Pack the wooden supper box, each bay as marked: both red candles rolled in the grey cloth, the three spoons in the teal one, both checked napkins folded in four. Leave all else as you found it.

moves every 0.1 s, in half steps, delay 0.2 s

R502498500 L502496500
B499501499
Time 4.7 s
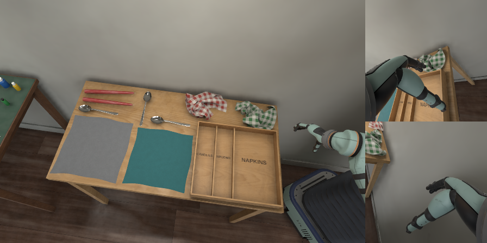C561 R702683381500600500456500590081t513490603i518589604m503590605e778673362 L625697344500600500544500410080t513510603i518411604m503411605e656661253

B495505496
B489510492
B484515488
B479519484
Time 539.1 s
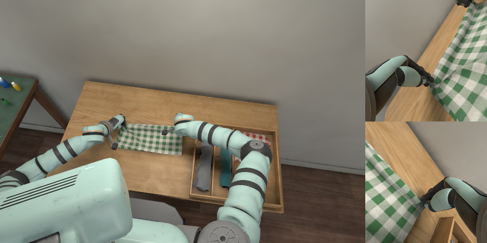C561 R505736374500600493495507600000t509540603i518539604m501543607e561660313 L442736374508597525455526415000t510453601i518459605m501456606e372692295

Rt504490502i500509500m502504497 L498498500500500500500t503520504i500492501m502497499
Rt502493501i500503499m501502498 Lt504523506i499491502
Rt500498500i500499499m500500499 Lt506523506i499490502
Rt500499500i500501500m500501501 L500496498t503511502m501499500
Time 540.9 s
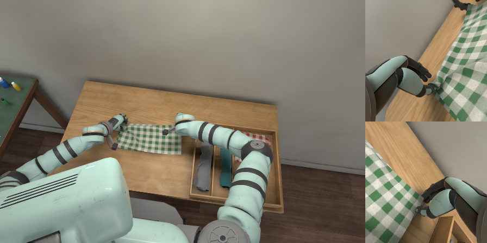C561 R506736374500600493495507600019t513524605i518555605m504556605e562660312 L441736374508597525455526415019t513477604i517445605m504445605e371692295

hold
R500496500t500498500i500502500
hold
R502496498t500498500i500503500m500502500 Lt500502500i500498500m500498500
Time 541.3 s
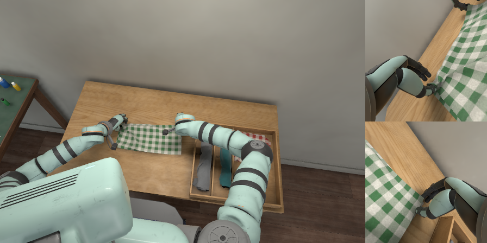C561 R506736374500600493495507600022t513522605i518556605m504557605e562660312 L441736374508597525455526415022t513478604i517443605m504443605e371692295

Lt500502500
L500496498
hold
R500496498t500498500i500501500m500501500 Lt500502500i500499500m500499500
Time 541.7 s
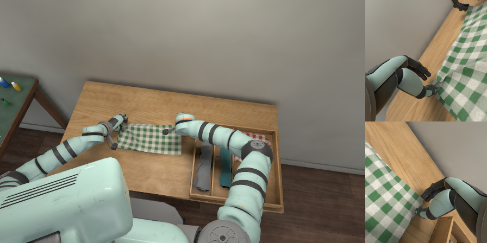C561 R506736374500600493495507600027t512520605i518560605m504559605e562660312 L441736374508597525455526415026t512480604i517441605m504441605e371692295

R502492500 L498494500
R504486502t500498500i500501500m500502500 L496488502t500502500i500498500m500498500
R506482503 L494482503
R506478503t500498500i500502500m500502500e503480506 L494478503t500502500i500498500m500498500
R508474505 L494476503
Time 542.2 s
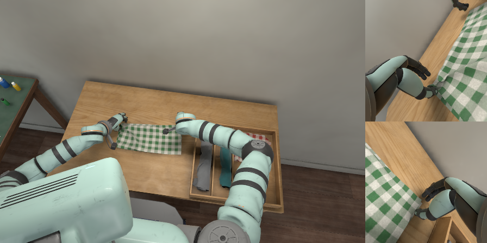C561 R506735375500600493495507600030t512518605i518561605m504560605e562659313 L441735374508597525455526415029t512482604i517440605m504440605e371692295

R508474505t500498500i500502500m500502500 L492478503t500502500i500498500m500498500
R506478505 L494480503m500499500
R504484502 L496484502
R502490500 L498490500
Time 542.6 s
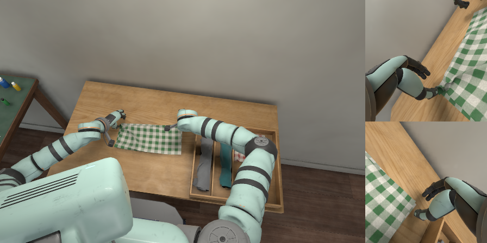C561 R508730376500600493495507600034t512516604i518563605m503563605e564654313 L439730376508597525455526415033t512484604i518438605m504437605e368689297

hold
hold
hold
R500488496502490500500t501498500i500502500m500502500 L502486496498510502500t501502500i500498500m500498500
R498478496504480500500t501497500 L507476493494520501500t501503500i500497500m500497500
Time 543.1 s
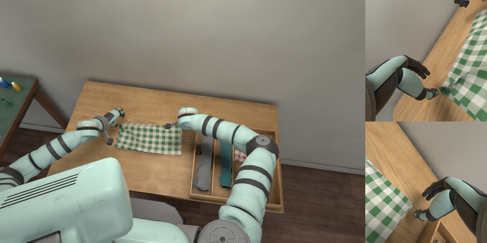C561 R508729376500600493495507600035t512516604i518563605m503563605e564654314 L438729376508597525455526415034t512484604i518437605m504437605e368689297

R498470496504478500500t500496500i500503500m500503500 L509472491492522501500t500504500i500497500m500497500
R498466496504478500500 L509468489492522501500
R496464498504476502500t500496500i500504500m500503500 L509464489490522501500t500504500i500497500m500497500
R494466495504476502500t500498500i500502500 L511462487490522501500t500502500
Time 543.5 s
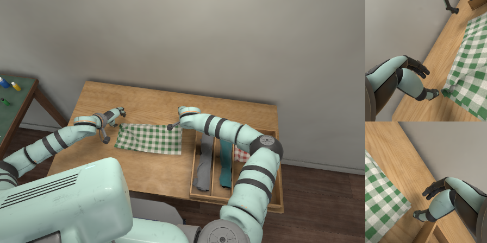C561 R508724376501600496482504598040t513513604i518565605m503566605e567650313 L440724375509598520443521421040t513487604i518434605m504434605e364680303

R494468495504478500500t500496500i500504500m500504500 L513466487492524503500t500504500i500496500m500496500
R494470495504478500500t500498500i500502500m500502500 L513470487492524503500t500502500i500498500m500498500
R494476495502478502500t500497500i500503500m500503500 L513474485494522501500t500503500i500497500m500497500
R494478497500476502500 L514478483496520502500
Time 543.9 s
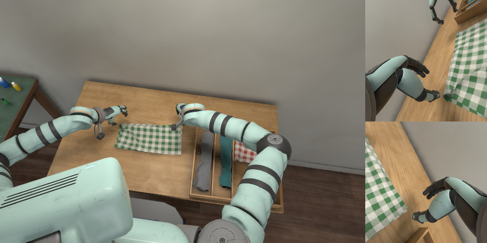C561 R507717376501600499464501593047t512509605i518569605m503569605e570645312 L442718372510599512430515430047t512490604i518431605m504431605e361671309

R490480497500476500500t500498500i500502500m500502500 L516478483498518504500t500502500i500498500m500498500
R486482495500476500500t500498500i500502500m500502500 L516480483498518504500t500502500i500498500m500498500
R484482495500476500500i500502500m500502500 L516482483498518504500t500502500
R484482495500476500500t500498500i500502500m500502500 L516482481498520502500t500502500i500498500m500498500
